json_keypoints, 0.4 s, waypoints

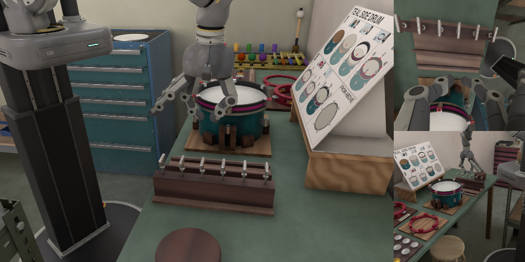R 541 148 175, -9 2 -100, -83 -56 6, 13, tips 0 -22 175, 30 121 160, 0 13 177, -30 121 160. Base. Camera 954 -342 468, -59 65 -47, 75 66 -2
{"arm": {"points": [550.9, 145.5, 294.4, 554.0, 156.9, 173.8, 527.1, 138.7, 175.8], "thumb": [0.0, -22.4, 175.0], "index": [30.3, 121.0, 160.2], "middle": [0.0, 13.4, 176.7], "ring": [-30.3, 120.7, 160.3]}, "base": [0.0, 0.0, 0.000]}

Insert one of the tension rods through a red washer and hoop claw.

{"arm": {"points": [569.1, 50.7, 263.7, 573.6, 53.9, 142.5, 543.1, 35.4, 146.2], "thumb": [0.0, -21.4, 176.0], "index": [30.3, 125.0, 157.2], "middle": [0.0, 18.4, 177.7], "ring": [-30.3, 125.9, 155.5]}, "base": [-0.1, 0.0, 0.000]}
